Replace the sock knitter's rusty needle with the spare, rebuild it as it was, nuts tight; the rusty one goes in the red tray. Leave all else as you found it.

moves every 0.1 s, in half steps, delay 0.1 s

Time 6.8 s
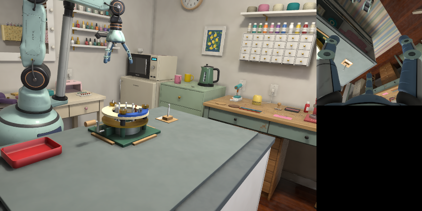C514 R444518541500600500539500592142t500418647i571541647m429541647e364449510

hold
R500496500
R500484500e500484500
R500468500e499468502
R503454500e499458502
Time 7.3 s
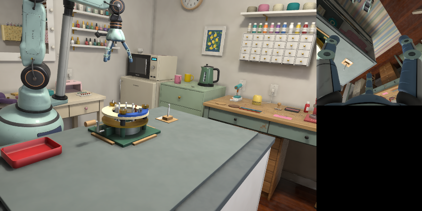C514 R443515541500600500539500592142t500418647i571541647m429541647e364448510

R503446500e499458502
R500450500e499458502
R500454500e499456502
R501460498e499456502
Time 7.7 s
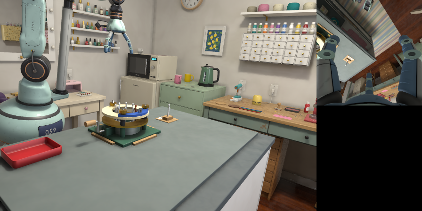C514 R444505541500600500539500592142t500418647i571541647m429541647e364439510

R501458498498500499500e499454502
R500460500e499452502
R500460500e499452502
R500464500e499452504
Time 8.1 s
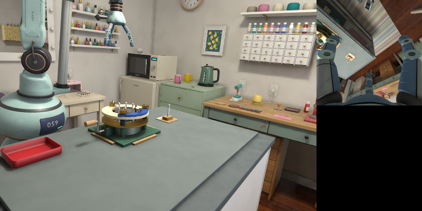C514 R444495541501600499539501592142t500418647i571541647m429541647e363429510

R500474500502500501500e500452506
R500488500e502468504
R500500500
hold
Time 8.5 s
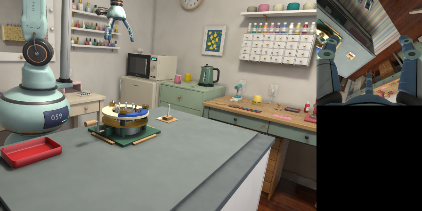C514 R444491541500600500539501592142t500418647i571541647m429541647e363420511

hold
hold
hold
B503503493
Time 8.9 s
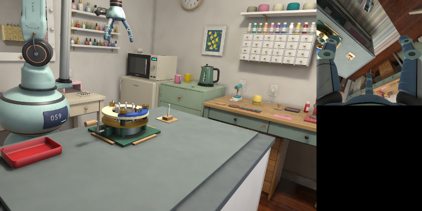C514 R443491541500600500539500592142t500418647i571541647m429541647e363420511

B509509479
B516517461
B523523446
B526526439
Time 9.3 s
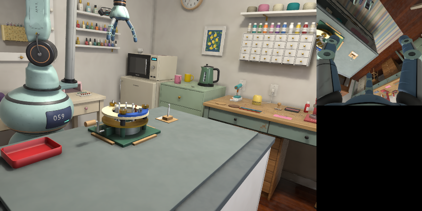C514 R451491537500600500546500589142t500418647i571541647m429541647e368420513

B526526440
B523523446
B517517459
B509509476
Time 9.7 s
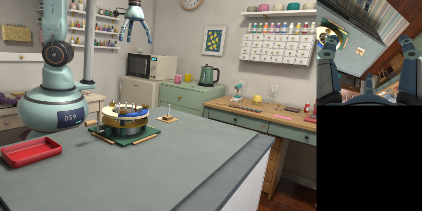C514 R469491527500600500561500579142t500418647i571541647m429541647e382420517

hold
hold
hold
hold
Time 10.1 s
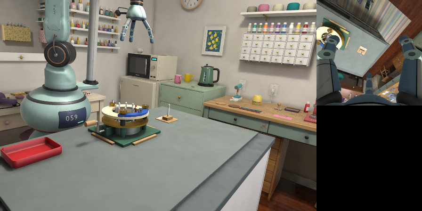C514 R470491525500600500563500578142t500418647i571541647m429541647e385420518

hold
hold
hold
R500514471500544500500t500505500i495497500m505497500
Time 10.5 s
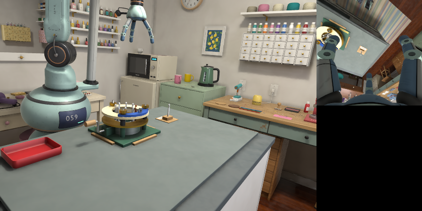C514 R470491525500600500563500578142t500418647i571541647m429541647e385420518

R502530444502586501500t500512500i490494500m510494500
R502540424503602499500t500511500i490494500m510494500
R501542417500604500500t500509499i491495499m509495499
R499544416497602501500t500506500i491495500m509495500
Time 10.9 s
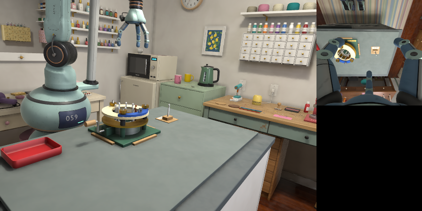C514 R471498512500600501596500528123t500430647i560535647m440535647e385420518

R502544415497604501500t500505500i490495500m510495500
R502544415498604499500t500506500i490494500m510494500
R502544415498602499500t500507500i490494500m510494500
R500546414500604500500t500508500i490494500m510494500
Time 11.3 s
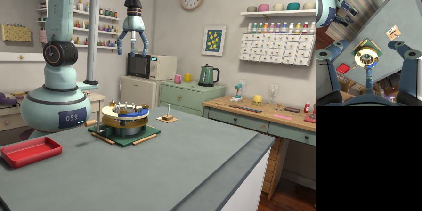C514 R471507494500600501588500452100t500438647i548528647m452528647e391421518

R501546417500602500500t500508500i490494500m510494500
R501546417498602499500t500508500i490494500m510494500
R501546417497602501500t500509500i490494500m510494500
R501546417497602501500t500509500i489494500m511494500
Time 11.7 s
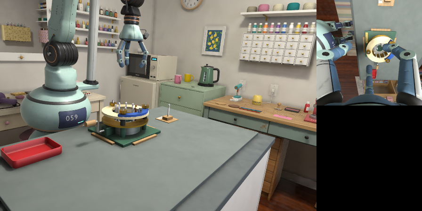C514 R471517476500600501529501404074t500448647i536521647m464521647e399422513

R501546417498604499500t500511500i489494500m511494500
R501546417498604499500t500512500i490494500m510494500
R501546417498602499500t500512500i495497500m505497500
R501550417500604500500t500512500i496498500m504498500
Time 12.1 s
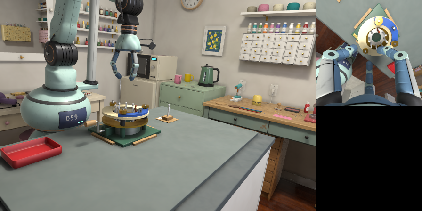C514 R471528458500600501454501411046t500462647i524514647m476514647e408426504

R502548419500602500500t500503499i495497498m505497498
R502550419497604501500t500514495i481489491m519489491
R503548427497602501500t500504499i495497498m505497498
R502544439498602499500t500514495i487492493m513492493
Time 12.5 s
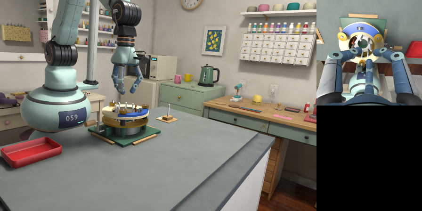C514 R472538440500600501405500469019t500475644i512507643m488507643e416432493

R501538454498598499500t500498503i510506505m490506505
R501524474498562499500t500497503
R502510492
R500502500500502500500i505503501m495503501
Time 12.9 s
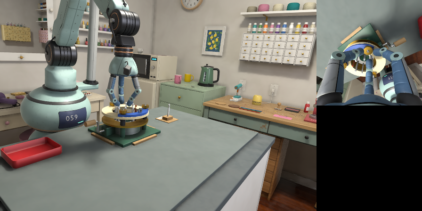C514 R472545432500600500403500524029t500476646i519511646m481511646e420437485

hold
hold
hold
R504508506
R506516507
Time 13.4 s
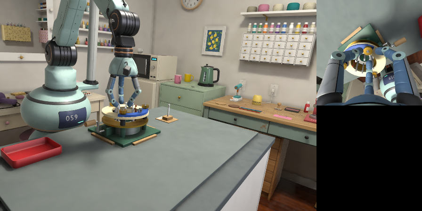C514 R472545432500600500403500524034t500475647i522513646m478513646e421437485

R505526504
R502532501
R500526500
R500514500
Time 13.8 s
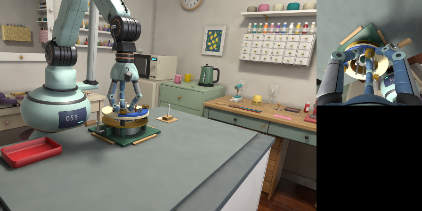C514 R473550433500600500403500524034t500475647i522513646m478513646e423439484

R500504500
hold
hold
Rt500506500i496498500m504498500
hold
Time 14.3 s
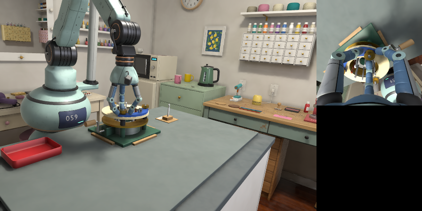C514 R473552433500600500403500524034t500475647i522513646m478513646e423440483

Rt500506500i496498500m504498500
Rt500506500i496497500m504497500
Rt500501500i500499500m504497500
Rt500506497i494496497m506497497
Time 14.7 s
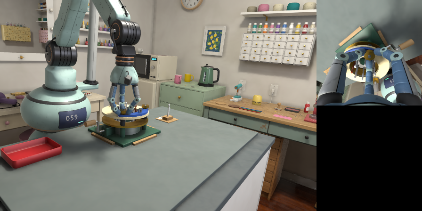C514 R473552433500600500403500524024t500481648i518511647m483510647e423440483

Rt500516491i481489489m518490489
R500502500499496502500t500521489i476486485m523487485
R500500500497470501500t500519490m521487486
R499500502498442499500
R500500500500430500500i479485487
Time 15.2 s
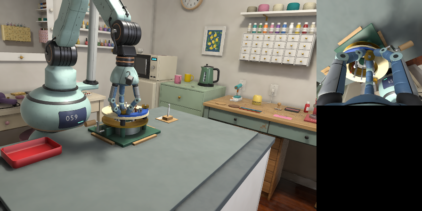C514 R473552433500600500401500516020t500483646i516511646m484510646e423440483

R500498500500428500500
R500498500500428500500
R500500500500426500500
R500500500500426500500
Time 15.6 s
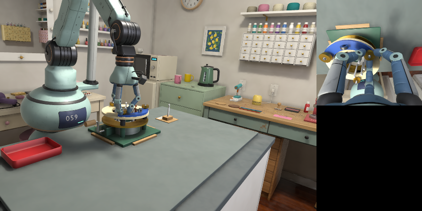C514 R473552433500600500407500463020t500483646i516511646m484510646e423439483

R500500500500426500500
R500500500499428502500
R500498500499432502500
R500498500500456500500
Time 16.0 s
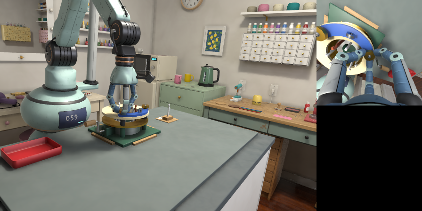C514 R473552433500600500439500421020t500483646i516511646m484510646e423439483

hold
R500500500500498500500i480484486
hold
Rt500514493i484488491m516490491
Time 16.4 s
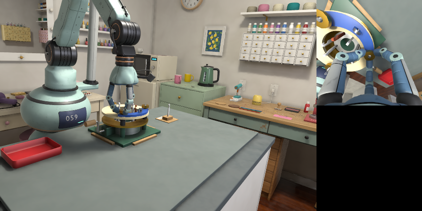C514 R473552433500600500456500410020t500483646i516510646m484510646e423439483

Rt500505498i494496497m505496497
Rt500499500i501501500m499500500
Rt500498500i501501500m499501500
R500496500
R500482500
R500468500
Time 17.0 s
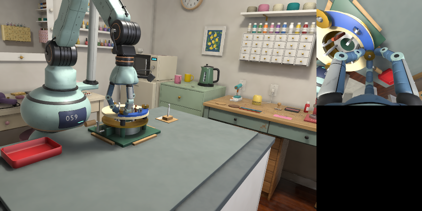C514 R473552433500600500456500410025t500480647i518512646m482511646e423439483

R500476500
R500492500t500499500i500499500m500499500
hold
Rm499500500
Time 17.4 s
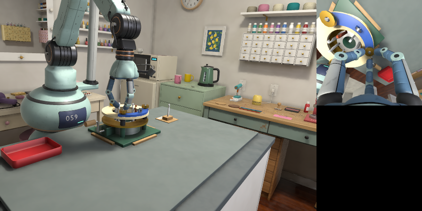C514 R473547433500600500456500410025t500480647i518511646m483511646e422438485

R500500500500508500500t500505500i497497500m503498501
R500500500500546500500
R500500500500586500500t500505500i496498500m504498500
R500500500500606500500t500504500i496498500m505497500
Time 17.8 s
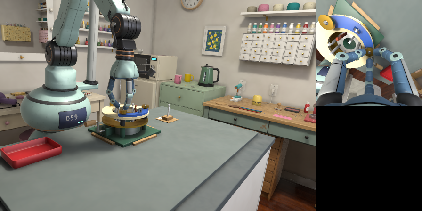C514 R473547433500600500444500417020t500483647i516509646m484509647e422438485

R500500500501610498500t500501500i499500500m501499500
R500500500501612498500t500507497i491495496m509494495
R500500500500602500500t500501500i498499500m501499500
R500500500500566500500t500506497i493496496m508496496
